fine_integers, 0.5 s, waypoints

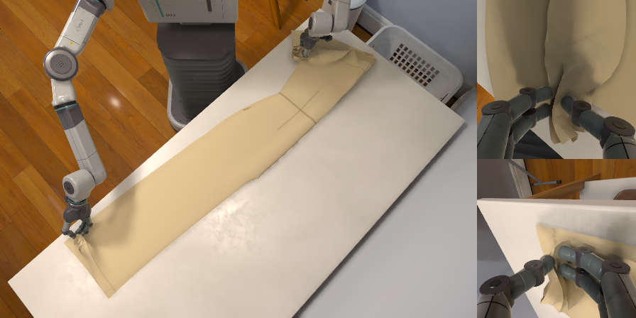R 880 -408 36, 62 -25 -74, -48 63 -61, 3, tips 0 -10 143, 12 9 145, -12 10 145. L 92 458 40, -23 -7 -97, 97 -9 -23, 9, tips 0 13 145, 12 -12 146, -12 -12 146. Camera 1018 182 1351, -31 0 -95, 0 100 0
87966,-40805,3613,-9577,23474,-6808,255,0,-1001,14345,1152,950,14456,-1151,977,14492,9224,45781,3988,-22176,-20408,3288,853,0,1340,14506,1152,-1204,14593,-1151,-1242,14650

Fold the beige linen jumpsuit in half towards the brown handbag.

88000,-40840,3583,-9588,23455,-6830,55,0,538,13542,1151,-207,13957,-1152,-128,13991,8401,45893,3904,-22182,-20401,3300,2997,0,2536,14566,1152,-2471,14664,-1152,-2492,14652
